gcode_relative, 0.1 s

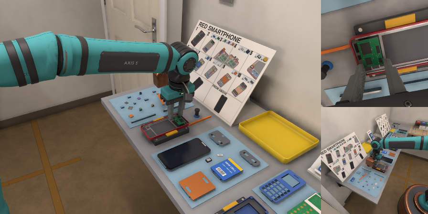R 722 -53 46, 2 9 -100, -98 17 0, 32. Camera 195 -590 594, 53 63 -57, 76 -65 0

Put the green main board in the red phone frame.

G91 G1 X0.0 Y0.9 Z-1.7 A0.0 B0.0 C0.0 S29.1
